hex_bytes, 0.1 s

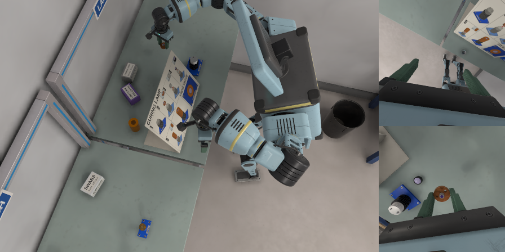R -146 1400 1104, 0 100 -1, -81 0 59, 38. L 51 1122 451, 0 100 0, -1 0 100, 110. Base. Camera 1521, 0 92 40, 100 0 0

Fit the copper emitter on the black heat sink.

7A273D7B680680598EB53800800800800800800000800800800
